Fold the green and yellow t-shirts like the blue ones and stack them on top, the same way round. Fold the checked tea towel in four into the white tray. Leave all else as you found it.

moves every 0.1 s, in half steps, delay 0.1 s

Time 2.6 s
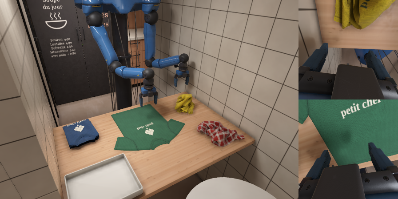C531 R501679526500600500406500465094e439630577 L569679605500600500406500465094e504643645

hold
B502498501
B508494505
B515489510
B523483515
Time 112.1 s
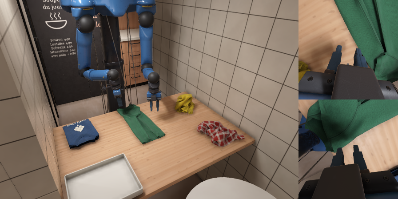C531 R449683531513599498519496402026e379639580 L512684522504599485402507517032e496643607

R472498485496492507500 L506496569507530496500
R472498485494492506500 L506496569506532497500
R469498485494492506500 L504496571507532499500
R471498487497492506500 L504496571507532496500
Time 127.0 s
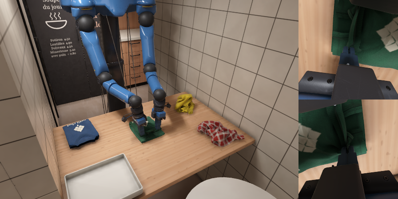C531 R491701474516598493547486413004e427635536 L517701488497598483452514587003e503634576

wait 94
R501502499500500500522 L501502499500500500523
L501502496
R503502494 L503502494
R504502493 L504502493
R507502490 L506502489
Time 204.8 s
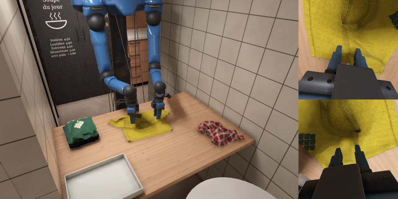C531 R475695499505600502502502400032e424642562 L516695512495600497459500591032e512636593

L500500500
R500500500
hold
R503500492497498500500 L504500493499500499500
R506500477494492500500 L512500483497498497500
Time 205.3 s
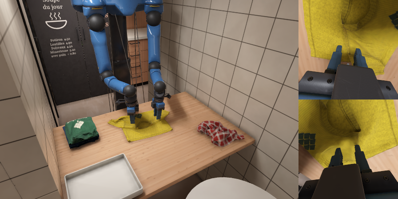C531 R475695499505600502502502400032e425642561 L516695512496600497459501591032e512636593

R512502461490484498500 L518502469492496494500
R518504441484478498500 L525504454489496491500
R521506430480474497500 L531504445487494490500
R521506427480474497500 L532504444485494490500
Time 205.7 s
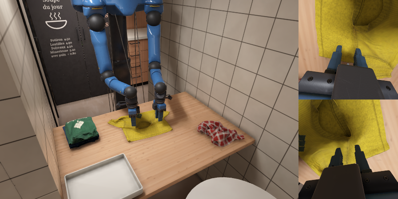C531 R479695489506600494515493401032e428640556 L521696504501600491457508590032e513634587

R521506427480474497500 L532506447483494488500
R523506428480474497500 L532508447486494488500
R518508441483478497500 L526508455487494490500
R512510458487484498500 L518508466490496493500
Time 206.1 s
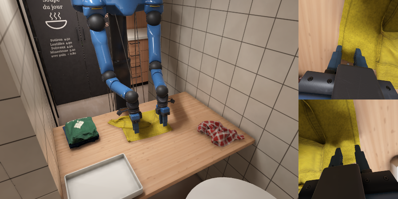C531 R483697473511598481534479408032e432638549 L528697491510598481454522586032e514631581

R506514477493492498500 L510512482
R503518492 L503518494
R500520500 L500522500
R500524503 L499524501
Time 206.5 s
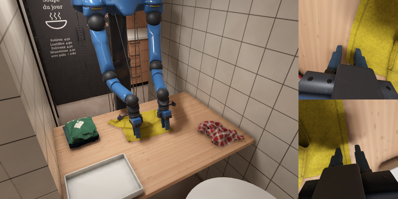C531 R485701468513597478538475411032e433637548 L530701488512597478453525585032e514629579

R499522501 L500522500
R500516500 L500516500
R500508500 L500508500
R500504500
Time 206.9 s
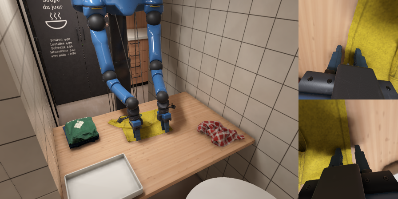C531 R485705468513597478538474411032e433637547 L530705488512597478453525585032e514628578

R504504499499498501500 L503504500
R510504496 L510504499
R520504492500498500500 L520502495500498500500
R531504486500498500500 L529502489499496501500
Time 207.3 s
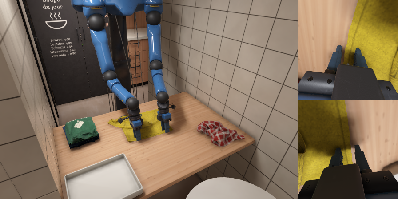C531 R486705468512597477539474412032e435636546 L531705488512597478453525585032e515628577

R540504481500496500500 L536504488499496501500
R544502480500496500500 L540502487500496500500
R549504478500496500500 L544502485500494500500
R550504477499494501500 L547504485499494501500
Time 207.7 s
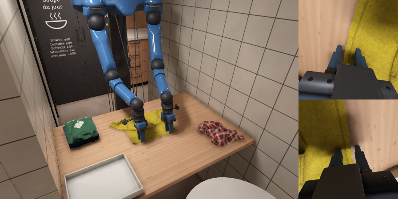C531 R494705464512597478542474413032e442631539 L539705485512597478450525583032e519624572

R547502477499494501500 L544502485499496501500
R546502478 L540502487500496500500
R539504480500496500500 L538502488497496500500
R530504485 L530502491496496499500
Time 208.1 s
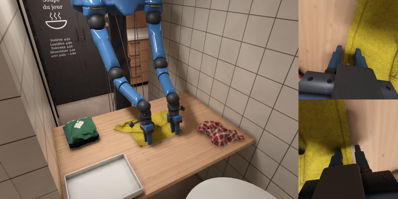C531 R504705459512597478545474415032e450623530 L548705482512597478447525581032e524619567

R521502491 L519502493
L510504496
R504502499499498499500 L504502499
R501498499 L500498500501500501500
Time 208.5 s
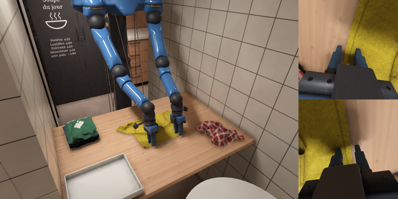C531 R508705457512597478546475415032e453619528 L551705481513596476446527580032e525618566

R500488503 L497490503
R496476507 L496476507
R491468514 L490468513
R491466517 L487466515
